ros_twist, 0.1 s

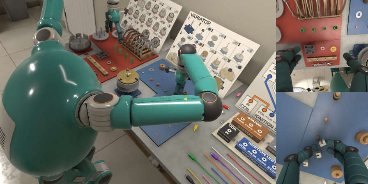R 510 -178 894, 0 0 -100, 87 50 0, 23, tips 0 -21 146, 12 19 147, -12 20 146. L 419 243 1030, 0 0 -100, -10 -100 0, 110, tips 0 64 145, 12 -63 147, -12 -63 147. Base. Camera -118 -645 1644, 44 55 -71, 80 -60 4

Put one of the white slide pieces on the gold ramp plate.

right_twist: {linear: {x: 0.001, y: -0.001, z: -0.032}, angular: {x: 0.00, y: 0.00, z: 0.00}}
right_gripper: {position: 0.023}
right_thumb: {thumb_x: 0.000, thumb_y: 0.000, thumb_z: 0.000}
right_index: {index_x: 0.000, index_y: 0.000, index_z: 0.000}
right_middle: {middle_x: 0.000, middle_y: 0.000, middle_z: 0.000}
left_twist: {linear: {x: 0.000, y: 0.000, z: 0.000}, angular: {x: 0.00, y: 0.00, z: 0.00}}
left_gripper: {position: 0.111}
left_thumb: {thumb_x: 0.000, thumb_y: 0.000, thumb_z: 0.000}
left_index: {index_x: 0.000, index_y: 0.000, index_z: 0.000}
left_middle: {middle_x: 0.000, middle_y: 0.000, middle_z: 0.000}
cmd_vel: {linear: {x: 0.000, y: 0.000}, angular: {z: 0.00}}
